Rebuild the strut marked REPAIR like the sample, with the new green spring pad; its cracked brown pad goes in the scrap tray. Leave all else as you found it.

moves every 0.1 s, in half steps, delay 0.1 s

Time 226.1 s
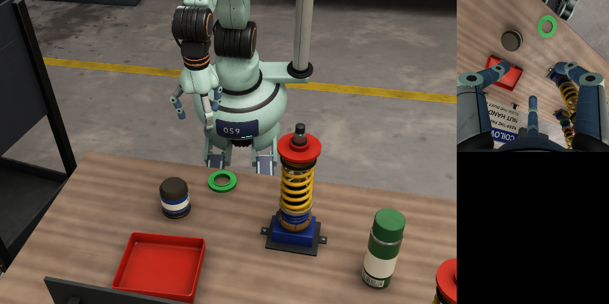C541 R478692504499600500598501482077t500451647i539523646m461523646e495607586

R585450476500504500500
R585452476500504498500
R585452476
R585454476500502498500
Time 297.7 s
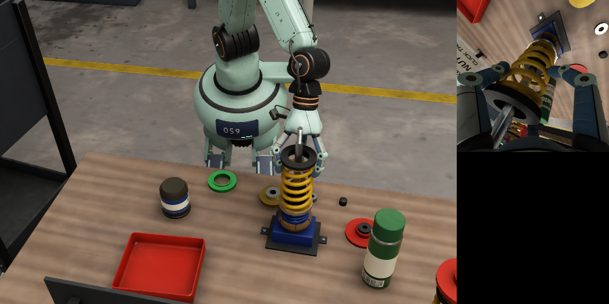C541 R535716480491591461595520524072t500449647i531518645m460523646e507614570

R500502502t500510499i494497499m513492498
Rt500510499i494497499m514492498
Rt500510499i495497499m514492498
R500498500t500511498i494496498m515491497
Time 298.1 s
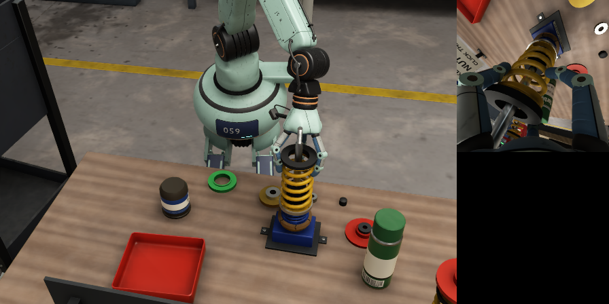C541 R535716480491591460595520524067t500452647i527516645m462522646e507613571

R500488498t500512499i493496498m517491497
R498472498t500512498i492495497m518490496
R498450498t500513498i493496497m516487496
R500434500i494497498m512484496
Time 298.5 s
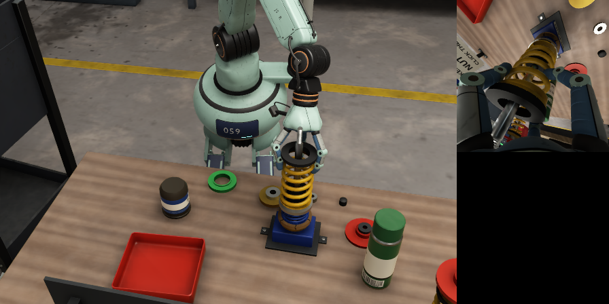C541 R534713480491592461595520525061t500453646i523513644m467525646e506613572

R500420502
R500418502i495498499m510482496
R498418502
R496418502i497500499m510481496
